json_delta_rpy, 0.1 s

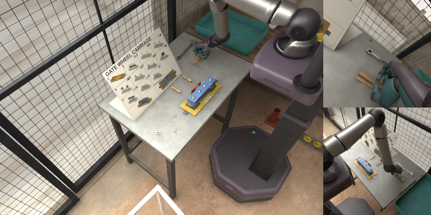R 529 -83 822, 1 0 -100, 100 0 1, 5, tips 18 31 107, 18 60 109, 7 43 66, -10 41 59, -21 40 54. Base. Camera -75 898 1883, 42 -42 -81, -76 -65 -6

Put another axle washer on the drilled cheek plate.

{"arm": {"position": {"x": -11.0, "y": 16.2, "z": 7.5}, "grip": 0.00, "thumb": {"thumb_x": 0.6, "thumb_y": 1.4, "thumb_z": -0.2}, "index": {"index_x": 0.2, "index_y": -1.0, "index_z": -0.8}, "middle": {"middle_x": 0.0, "middle_y": 0.5, "middle_z": -1.2}}}
